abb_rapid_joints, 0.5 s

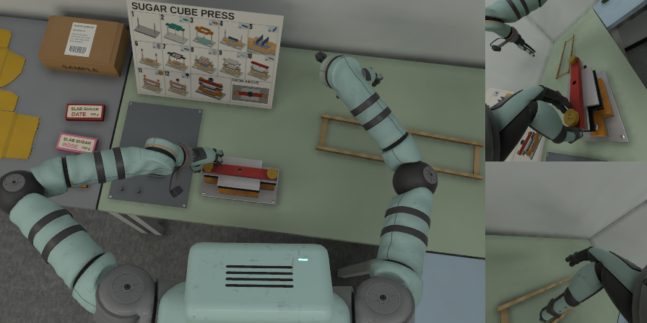R joints 69 37 -43 75 152 143 -142, 615 -256 199, 0 0 -100, 44 -90 0, 81, tips 12 -11 103, 20 89 104, 6 90 105. L joints 71 71 -79 126 80 -45 28, 404 129 137, 0 1 -100, -48 88 0, 37, tips 13 -14 105, 21 -64 106, 6 -64 105. Torso joints 263. Base. Camera 83 21 1234, 29 1 -96, 4 -100 0
T_ROB_R: MoveAbsJ [69.2,37.4,-43.3,74.9,152.3,143.1,-141.9], vmax, fine, tool0;
T_ROB_R: g_MoveTo 80.6;
T_ROB_R: Set_thumb [12.5,-10.5,103.1];
T_ROB_R: Set_index [19.8,89.4,104.2];
T_ROB_R: Set_middle [5.5,89.5,105.2];
T_ROB_L: MoveAbsJ [71.4,71.3,-78.8,126.4,80.4,-45.5,27.8], vmax, fine, tool0;
T_ROB_L: g_MoveTo 37.3;
T_ROB_L: Set_thumb [12.8,-14.4,104.7];
T_ROB_L: Set_index [20.5,-64.2,105.6];
T_ROB_L: Set_middle [5.9,-64.4,105.5];
Set_torso [262.6];
Set_base [0.0,0.0,0.0];

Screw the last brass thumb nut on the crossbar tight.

T_ROB_R: Set_thumb [12.6,-9.9,103.6];
T_ROB_R: Set_index [19.8,89.4,104.4];
T_ROB_R: Set_middle [5.4,89.5,105.1];
T_ROB_L: MoveAbsJ [71.0,71.3,-78.4,127.2,77.4,-46.5,32.7], vmax, fine, tool0;
T_ROB_L: g_MoveTo 29.8;
T_ROB_L: Set_thumb [12.8,-19.4,104.7];
T_ROB_L: Set_index [19.5,-58.2,105.7];
T_ROB_L: Set_middle [4.9,-58.4,105.5];
